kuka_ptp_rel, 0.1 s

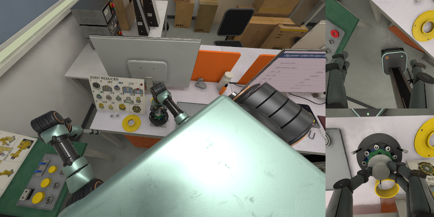R joints 3 4 94 5 -96 -48, 441 -257 148, 1 2 -100, 66 75 2, 26, tips 0 -21 145, 12 23 146, -12 21 146. L joints 17 -6 93 -6 -110 81, 501 200 243, 0 0 -100, -16 -99 0, 126, tips 0 75 145, 12 -74 147, -12 -74 147. Torso joints 892. Base. Camera 107 -40 886, 39 -30 -87, -60 -80 0

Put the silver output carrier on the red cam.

R: PTP_REL {A1 -0.10, A2 -0.03, A3 -0.32, A4 -0.03, A5 0.41, A6 0.23}
R: GRIP(11.7)
